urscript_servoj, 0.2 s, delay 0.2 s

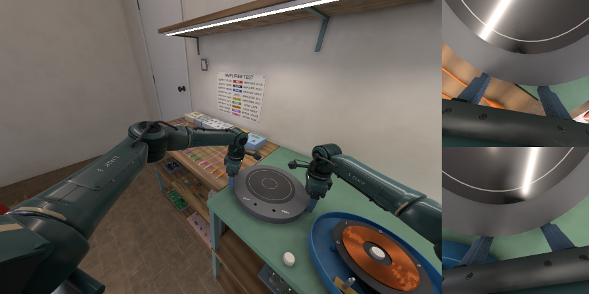R joints 74 18 -75 56 -109 92 -52, 591 -147 16, -1 -2 -100, 100 -2 -1, 80. L joints 91 19 -109 59 100 -76 -50, 589 150 25, 0 2 -100, -100 -3 0, 80. Torso joints 329. Base. Camera 113 32 481, 80 30 -51, 35 -94 0
servoj([1.2997, 0.3090, -1.3046, 0.9812, -1.8970, 1.5981, -0.9161]) # right
rq_move(70) # right
servoj([1.5958, 0.3301, -1.8956, 1.0305, 1.7401, -1.3271, -0.8681]) # left
rq_move(70) # left
set_torso([0.329])
set_base([0.000, 0.000, 0.0000])

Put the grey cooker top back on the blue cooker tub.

servoj([1.2978, 0.2854, -1.3017, 0.9684, -1.8885, 1.5841, -0.9185]) # right
servoj([1.5884, 0.3085, -1.8861, 1.0182, 1.7501, -1.3233, -0.8885]) # left
